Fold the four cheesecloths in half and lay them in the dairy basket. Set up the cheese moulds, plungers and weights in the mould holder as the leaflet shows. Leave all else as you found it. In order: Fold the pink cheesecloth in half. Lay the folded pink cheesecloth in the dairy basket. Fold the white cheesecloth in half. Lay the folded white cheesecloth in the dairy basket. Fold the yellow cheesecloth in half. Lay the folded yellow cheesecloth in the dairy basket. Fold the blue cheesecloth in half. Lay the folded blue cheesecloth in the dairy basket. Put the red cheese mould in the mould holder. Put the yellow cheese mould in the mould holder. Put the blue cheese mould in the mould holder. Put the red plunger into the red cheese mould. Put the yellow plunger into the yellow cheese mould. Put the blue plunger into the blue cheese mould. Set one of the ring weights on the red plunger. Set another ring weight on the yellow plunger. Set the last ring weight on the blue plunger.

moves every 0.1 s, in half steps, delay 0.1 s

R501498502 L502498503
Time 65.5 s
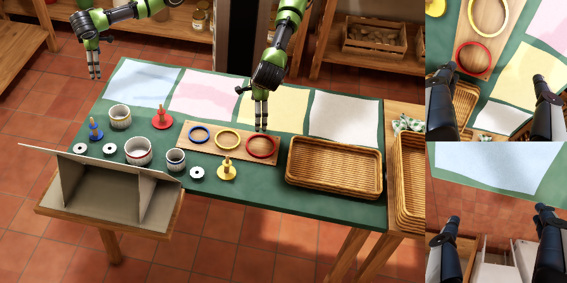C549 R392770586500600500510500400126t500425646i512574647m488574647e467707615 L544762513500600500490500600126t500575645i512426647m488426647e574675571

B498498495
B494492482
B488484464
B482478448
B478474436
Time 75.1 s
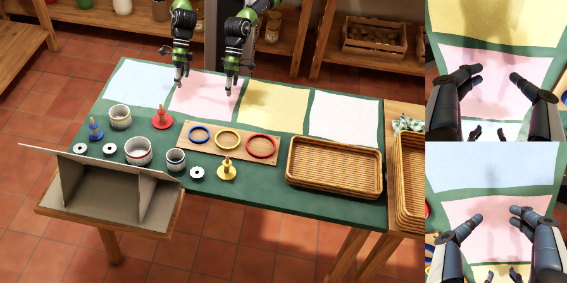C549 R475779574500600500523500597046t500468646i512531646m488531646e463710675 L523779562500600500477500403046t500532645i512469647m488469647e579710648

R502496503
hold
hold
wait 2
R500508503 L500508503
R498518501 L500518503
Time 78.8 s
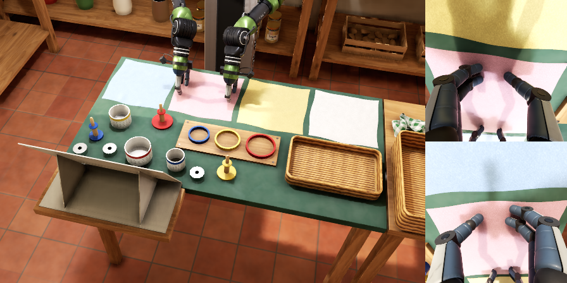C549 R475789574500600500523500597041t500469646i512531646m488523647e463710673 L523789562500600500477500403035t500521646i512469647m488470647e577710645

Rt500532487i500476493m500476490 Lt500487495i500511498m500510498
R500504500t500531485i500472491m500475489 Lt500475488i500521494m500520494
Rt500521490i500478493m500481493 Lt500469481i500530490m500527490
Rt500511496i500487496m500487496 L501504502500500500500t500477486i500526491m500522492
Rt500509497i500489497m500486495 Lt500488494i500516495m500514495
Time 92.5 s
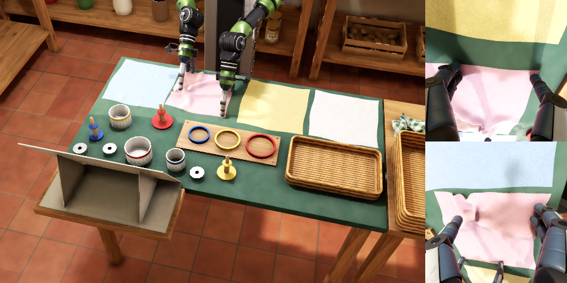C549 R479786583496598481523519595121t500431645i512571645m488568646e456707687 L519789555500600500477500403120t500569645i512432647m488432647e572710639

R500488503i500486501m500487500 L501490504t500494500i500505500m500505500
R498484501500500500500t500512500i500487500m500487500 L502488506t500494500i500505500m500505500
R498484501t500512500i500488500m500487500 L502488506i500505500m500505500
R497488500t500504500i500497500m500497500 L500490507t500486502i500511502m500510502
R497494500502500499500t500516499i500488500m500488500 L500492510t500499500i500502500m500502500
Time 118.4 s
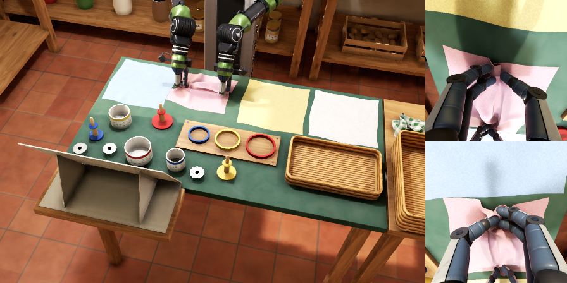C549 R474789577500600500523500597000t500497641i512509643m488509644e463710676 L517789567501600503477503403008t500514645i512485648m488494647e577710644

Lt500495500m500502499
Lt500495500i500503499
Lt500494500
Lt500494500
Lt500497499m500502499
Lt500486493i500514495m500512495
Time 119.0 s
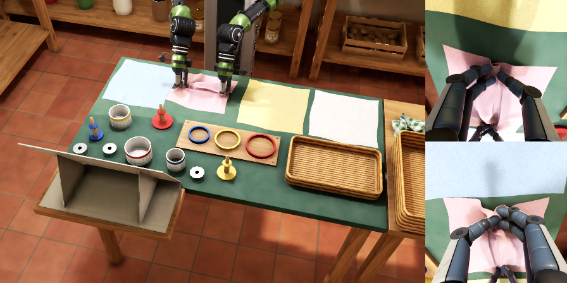C549 R474790577500600500523500597000t500497641i512509643m488509644e463710676 L517789567500600502477502403004t500509647i512484648m488493647e577710644

Lt500475485i500522490m500522489
Lt500467477i500528485m500528484
Lt500474481i500522488
Lt500476483
Li500521489m500519488
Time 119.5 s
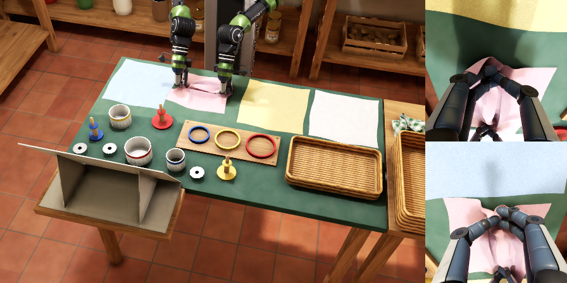C549 R474790577500600500523500597000t500497641i512509643m488509644e463710676 L517790567500600502477502403000t500499641i512493644m488502644e577710644

hold
hold
R500496500 L500496500
R500492500 L500492500
R500486500 L500486500
R500482500 L500482500t500478485
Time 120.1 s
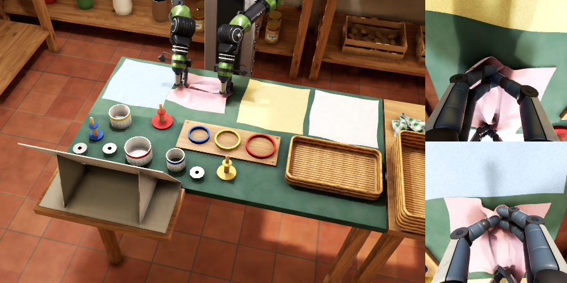C549 R474789577500600500523500597000t500497641i512508643m488509644e463710676 L517789567500600502477502403000t500499641i512493644m488503643e577710644

R500478500 L500478500497500500500
R500476500 L502476499
R497476500 L503476500m500518489
R499474498 L503474500
R499472498 L502472499
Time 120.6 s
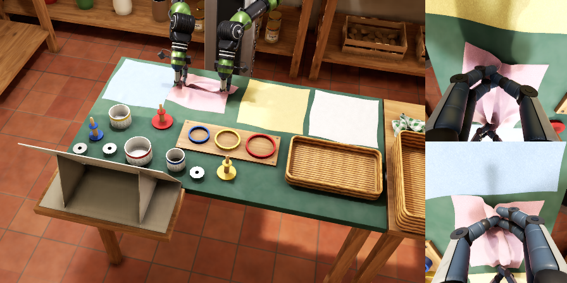C549 R474785577500600500523500597000t500497641i512508643m488509644e463710677 L518785566500600501477501403000t500498640i512493645m488503643e578710645

R500472500 L502472499
R500472500 L502472499
R500472500 L502472499
R499472498 L502472499497500500500
R499474498 L502474499
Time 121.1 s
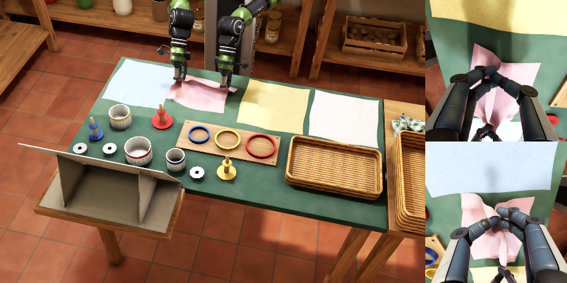C549 R474780576500600500523500597000t500497641i512508643m488509644e463710677 L518780566500600501477501403000t500498640i512493645m488503643e579710646

R499476498 L500476500
R500478500 L500478500
R500480500 L501482502
R500482500 L503484500
L501488502
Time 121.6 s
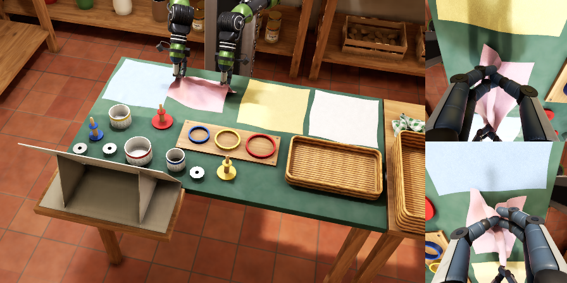C549 R473776576500600500523500597000t500497641i512509643m488509644e463710677 L518776565501600500477500403000t500498640i512493645m488503643e579710646

hold
hold
L501498502
hold
Ri500482491
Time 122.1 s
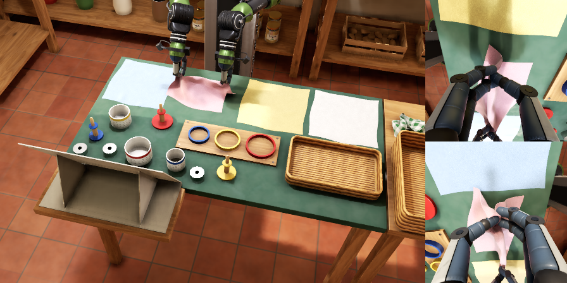C549 R473774576500600500523500597000t500497641i512509643m488509644e463710677 L518774565501600500477500403000t500498640i512493645m488503643e579710646

hold
hold
hold
hold
hold
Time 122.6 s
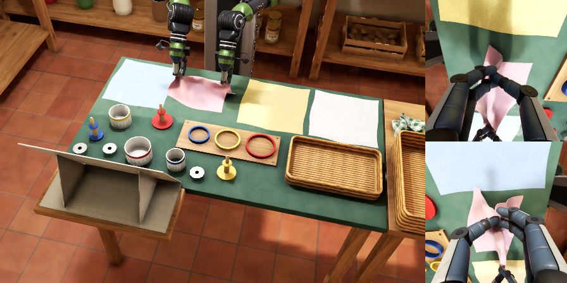C549 R473774576500600500523500597000t500497640i512509644m488509644e463710677 L518774565501600500477500403000t500498640i512493645m488503643e579710646

hold
hold
hold
hold
hold
hold
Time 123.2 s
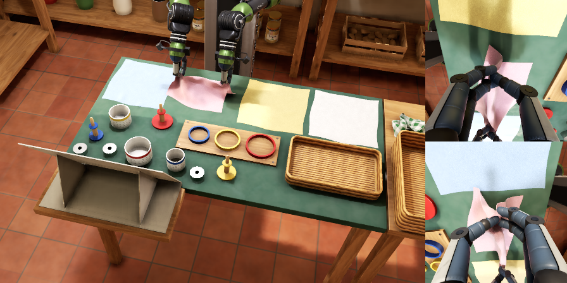C549 R473774576500600500523500597000t500497640i512509644m488509644e463710677 L518774565501600500477500403000t500498640i512493645m488503643e579710646

hold
hold
hold
hold
hold
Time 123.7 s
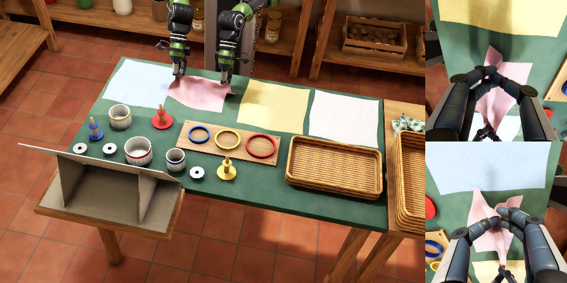C549 R473774576500600500523500597000t500497640i512509644m488509644e463710677 L518774565501600500477500403000t500498640i512493645m488503643e579710646

hold
hold
hold
hold
hold
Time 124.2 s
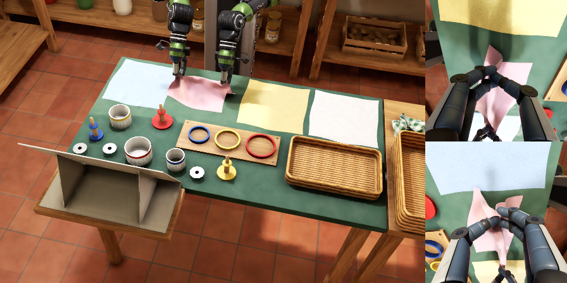C549 R473774576500600500523500597000t500497640i512509644m488509644e463710677 L518774565501600500477500403000t500498640i512493645m488503643e579710646

hold
hold
hold
hold
hold
hold
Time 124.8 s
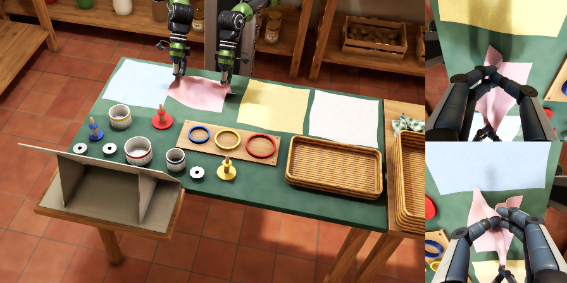C549 R473774576500600500523500597000t500497640i512509644m488509644e463710677 L518774565501600500477500403000t500498640i512493645m488503643e579710646

hold
hold
hold
hold
hold
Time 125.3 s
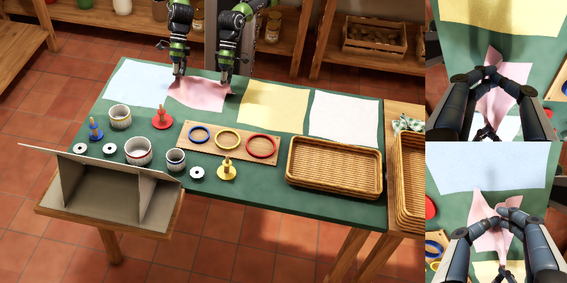C549 R473774576500600500523500597000t500497640i512509644m488509644e463710677 L518774565501600500477500403000t500498640i512493645m488503643e579710646

hold
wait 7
R501492502 L500494500
R501486502 L500486500
R500480500 L500480500
R500476500 L502474499
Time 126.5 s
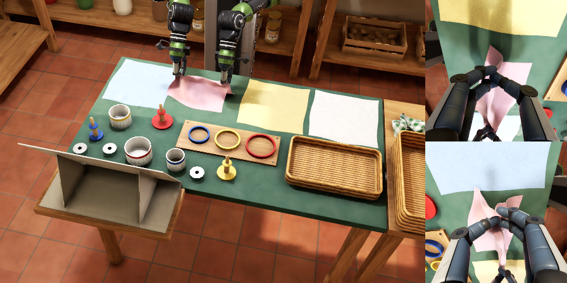C549 R473774576500600500523500597000t500497640i512509644m488509644e463710677 L518774565501600500477500403000t500498640i512493645m488503643e579710646

R499472498 L502472499
R499468498 L500468497
R499464498 L500466497
R499464498 L500464497500502500500
R499462498 L502462496
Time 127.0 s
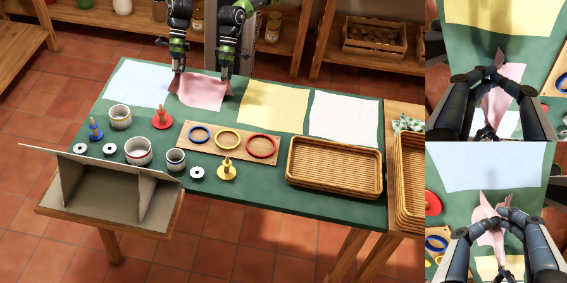C549 R473769575500600500523500597000t500497640i512509644m488509644e463710677 L518769564500600500477500403000t500498640i512493645m488503643e579710646

R499462496 L502462496
R499462496 L502460496
R500462497 L500460497
R499462498 L500462497
R499462498 L500462497
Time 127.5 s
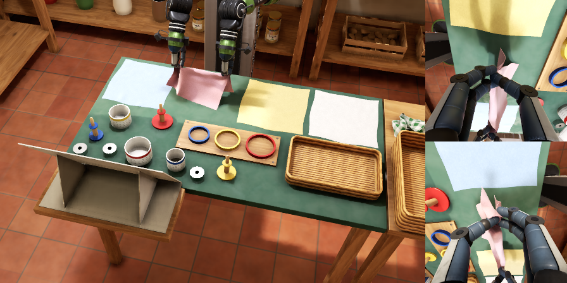C549 R473761574500600500523500597000t500497640i512509644m488509644e463710676 L518761563500600500476500403000t500498640i512493645m488503643e578710646

R499464498 L502464496
R499464498 L502464496
R499468498 L500468497
R499470498501502502500 L500470497
R499474498 L502474499
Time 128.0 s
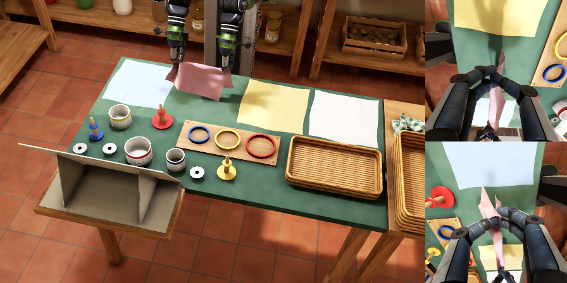C549 R473755573500600500523500597000t500497640i512509644m488509644e463710675 L518755562500600500476500403000t500498640i512493645m488503643e577710645

R499476498 L502478499
L500484500
hold
R501496502
hold
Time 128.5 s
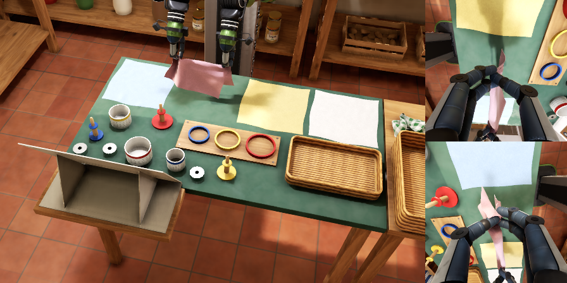C549 R472750573500600500524500597000t500497640i512509644m488509644e464710674 L518750562500600500476500403000t500498640i512493645m488503643e577710644

hold
hold
hold
hold
hold
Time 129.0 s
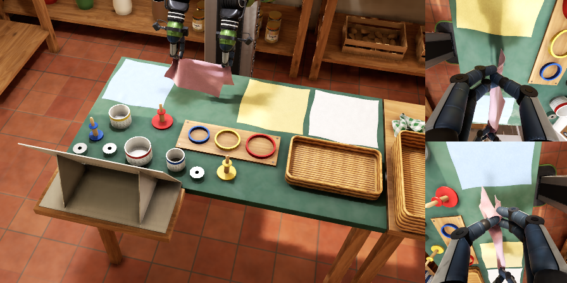C549 R472750573500600500524500597000t500497640i512509644m488509644e464710673 L518750562501600500476500403000t500498640i512493645m488503643e577710644

hold
hold
hold
hold
hold
